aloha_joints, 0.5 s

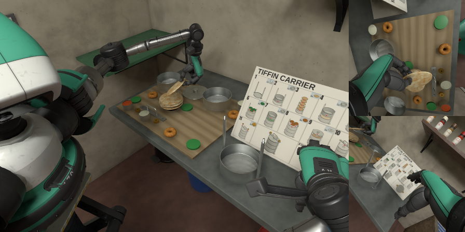R joints 84 7 -37 48 88 -75 -50, 652 38 277, 8 38 -92, 20 90 38, 96, tips 15 -12 123, 21 106 124, 4 106 125, -13 107 122, -28 104 102. L joints 109 90 -93 77 85 -105 -20, 322 611 185, -71 7 -70, -70 6 71, 2, tips 15 -37 124, 24 -54 125, 6 -55 125, -10 -42 56, -22 -41 51. Torso joints 233. Base. Camera 483 -313 706, -19 78 -60, 98 16 -10
[1.908, 1.575, -1.630, 1.337, 1.488, -1.840, -0.343, 0.02, 0.015, -0.037, 0.124, 0.024, -0.054, 0.125, 0.006, -0.055, 0.125, -0.010, -0.042, 0.056, -0.022, -0.041, 0.051, 1.468, 0.123, -0.648, 0.846, 1.538, -1.312, -0.867, 1.00, 0.015, -0.012, 0.123, 0.021, 0.106, 0.124, 0.004, 0.106, 0.125, -0.013, 0.107, 0.122, -0.028, 0.104, 0.102, 0.233, 0.000, 0.000, 0.000]

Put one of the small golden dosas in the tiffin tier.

[1.992, 1.426, -1.668, 1.269, 1.571, -1.900, 0.129, 0.00, 0.016, -0.048, 0.120, 0.022, -0.049, 0.123, 0.006, -0.052, 0.123, -0.011, -0.043, 0.056, -0.021, -0.041, 0.052, 1.459, 0.121, -0.648, 0.840, 1.539, -1.307, -0.877, 1.00, 0.015, -0.012, 0.123, 0.021, 0.106, 0.124, 0.004, 0.106, 0.125, -0.013, 0.107, 0.122, -0.028, 0.104, 0.102, 0.237, 0.000, 0.000, -0.001]
